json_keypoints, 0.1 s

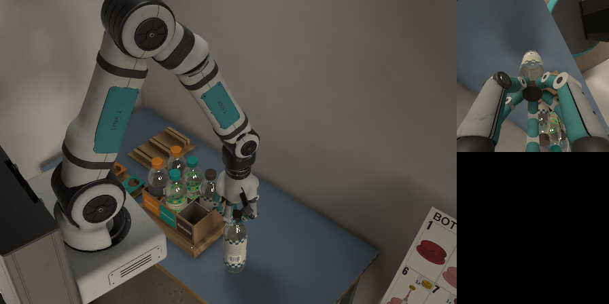R 406 -41 230, 0 0 -100, -18 98 0, 26, tips 0 -20 146, 19 -6 146, 12 17 147, -12 17 146, -20 -7 146. Base. Camera -215 -757 1294, 47 57 -67, 78 -62 2
{"arm": {"points": [406.3, -41.8, 349.6, 410.4, -63.8, 229.5, 402.0, -19.0, 229.7], "thumb": [0.0, -20.4, 146.2], "index": [19.3, -6.2, 145.8], "middle": [12.1, 16.6, 146.5], "ring": [-12.4, 17.5, 146.0], "little": [-20.4, -6.5, 146.0]}, "base": [0.0, 0.0, 0.000]}

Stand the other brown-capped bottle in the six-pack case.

{"arm": {"points": [405.0, -31.4, 389.0, 407.7, -46.2, 268.9, 402.0, -15.8, 269.0], "thumb": [0.0, -10.1, 140.9], "index": [6.3, -2.0, 138.6], "middle": [2.5, 3.9, 138.0], "ring": [-4.4, 5.7, 138.8], "little": [-6.7, -1.9, 138.8]}}
